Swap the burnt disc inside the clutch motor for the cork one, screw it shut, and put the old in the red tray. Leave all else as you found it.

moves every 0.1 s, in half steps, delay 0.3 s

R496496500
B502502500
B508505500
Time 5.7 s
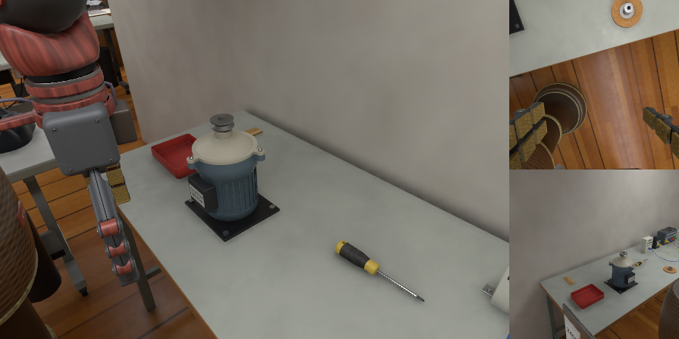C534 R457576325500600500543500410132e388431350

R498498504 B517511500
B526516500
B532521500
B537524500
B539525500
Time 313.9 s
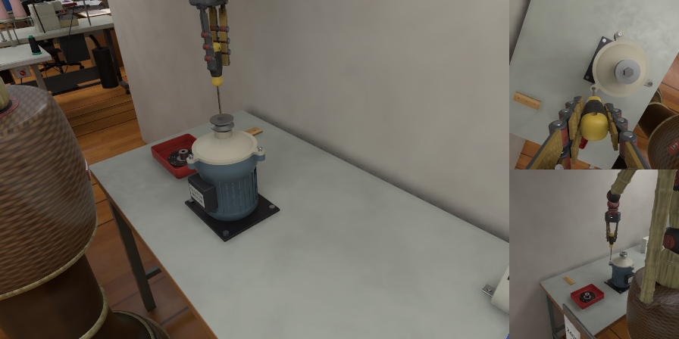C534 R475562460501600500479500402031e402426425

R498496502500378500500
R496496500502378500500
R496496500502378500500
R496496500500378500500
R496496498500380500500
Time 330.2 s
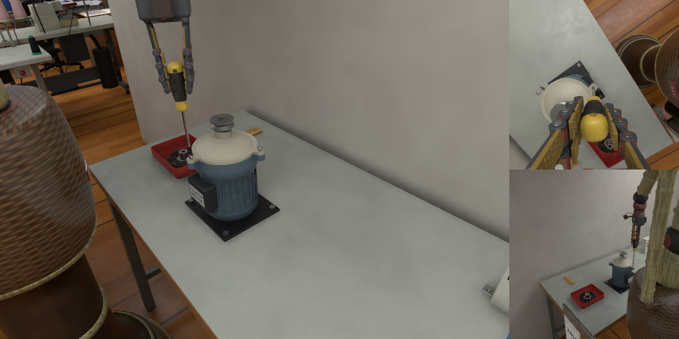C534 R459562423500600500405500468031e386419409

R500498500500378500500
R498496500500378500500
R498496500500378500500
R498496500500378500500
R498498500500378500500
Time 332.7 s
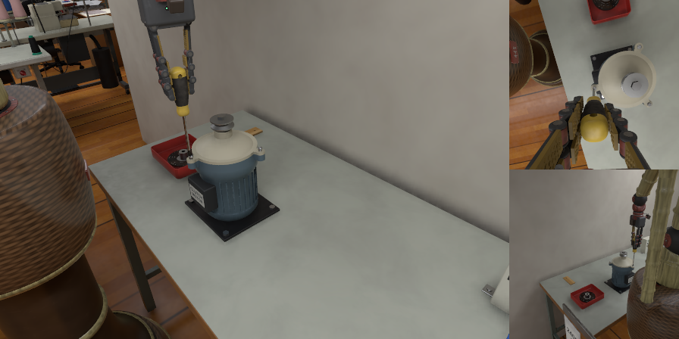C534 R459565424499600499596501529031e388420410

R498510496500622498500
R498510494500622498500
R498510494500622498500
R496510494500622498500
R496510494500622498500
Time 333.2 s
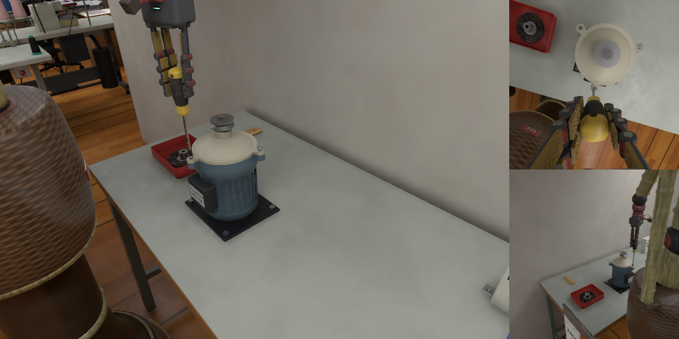C534 R459565424500600500571500430031e389420410

R496510496500622500500
R496510496498622500500
R494510496498622500500
R494510496500624500500
R492510497500624500500
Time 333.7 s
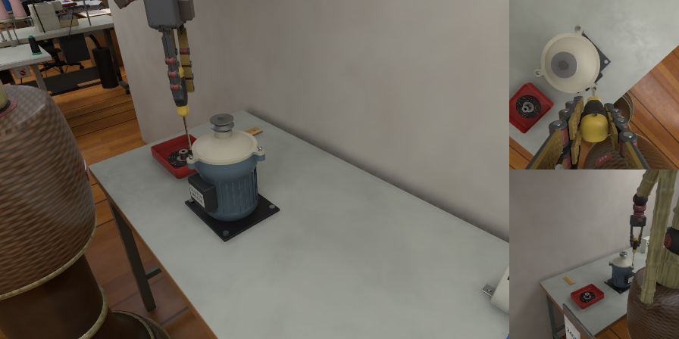C534 R459565423500600500472500404031e389420410

R494510496500622500500
R494510496500622500500
R494510498500622500500
R494510498500622500500
R492510499500622500500
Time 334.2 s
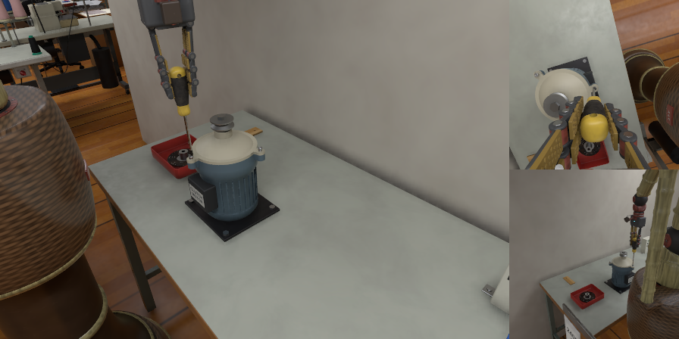C534 R459565423501600500402501479031e388420410

R492510499502622500500
R492508499502612502500
R494498498502560502500
R494488498502498502500
R496482498500438502500
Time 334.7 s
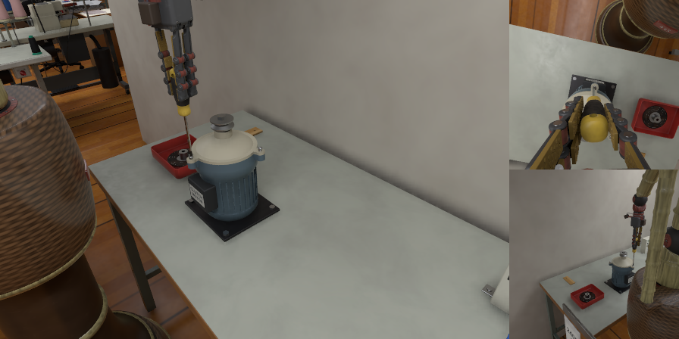C534 R459565423501600499435501576031e387420410

R498480496500400500500
R498488496500382500500
R500494496500380500500
R500496498500380500500
R502496498500378500500
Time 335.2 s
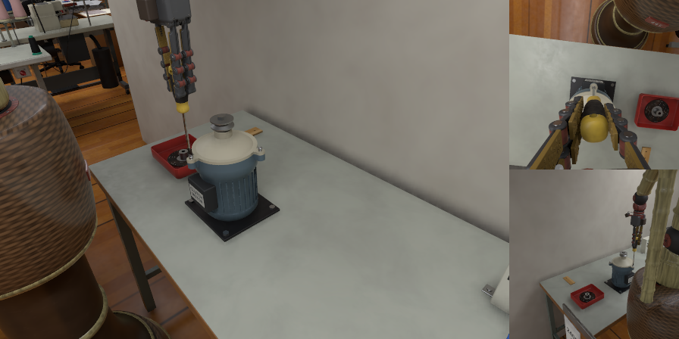C534 R458563423500600500414500551031e385419409

R500496498500378500500
R500498498500378500500
R500498500500380500500
R500496500500380500500
R500496500500378500500
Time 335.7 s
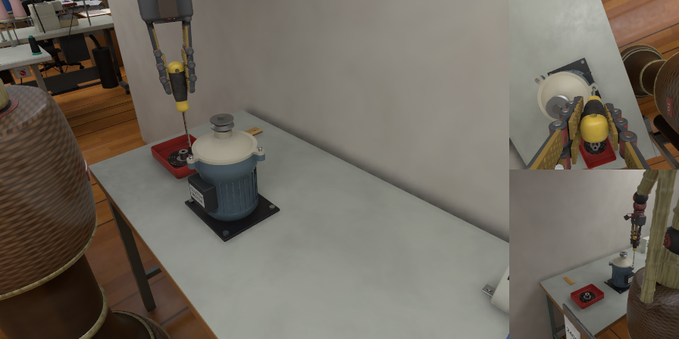C534 R459562423500600500414500449031e386419409

R498496500500378500500
R498498500500378502500
R498498500500378500500
R500498500502378500500
R498496500500380500500
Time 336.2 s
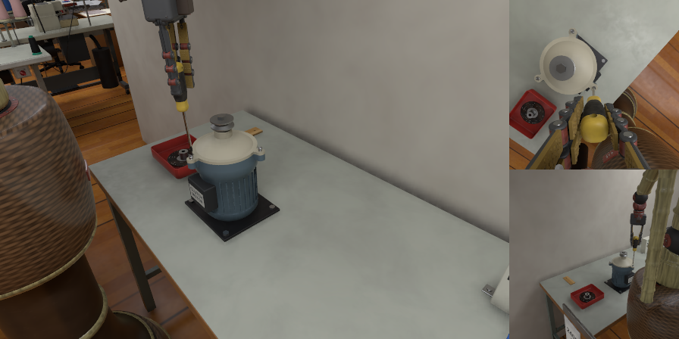C534 R459562423501600500504500400031e386419409

R496496500500380500500
R496496500500378500500
R496496500500378500500
R496496500500378500500
R496498498502378500500
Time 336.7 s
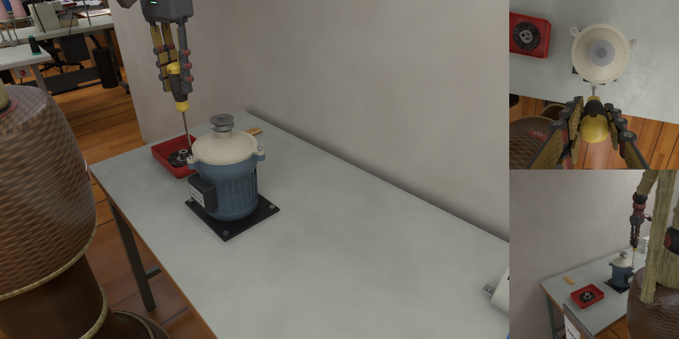C534 R459562424500600500590500456031e386419409

R496498498502386500500
R498498498500426500500
R498496498
hold
hold
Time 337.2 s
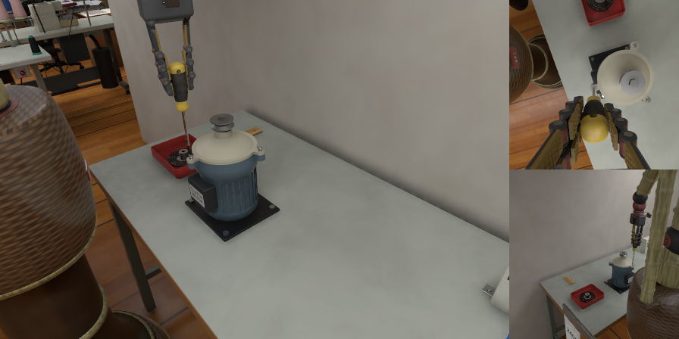C534 R459562424500600500584500555031e386419409

R500496496
R502498494
R502498494
R500498496500498500500
hold
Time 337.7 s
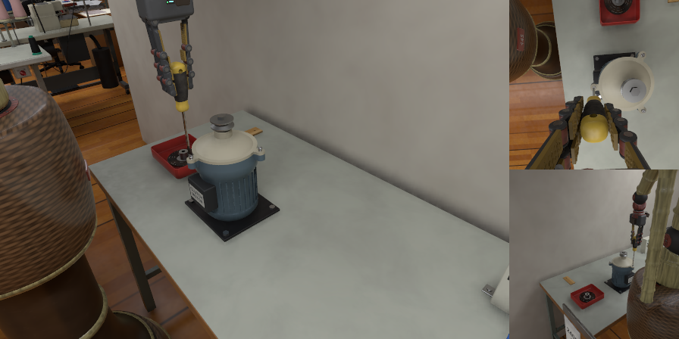C534 R459562423500600500581500559031e386419409

hold
R498512500500516500500
R498526500500536500500
R498522498500570500500
R498508498500600498500
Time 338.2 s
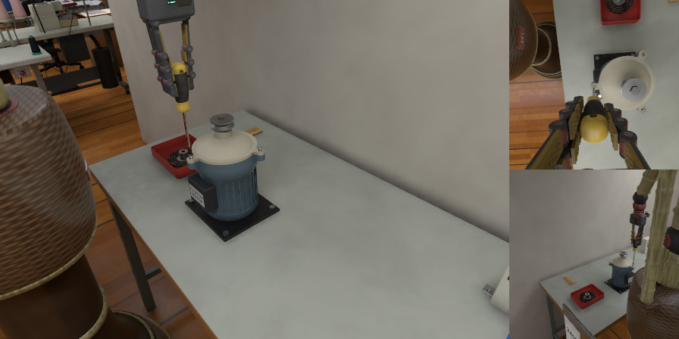C534 R459563423500600500582500557031e387419409

R496508496500618498500
R496508498500622498500
R496508498500622498500
R496508498500622500500
R496508496502622498500
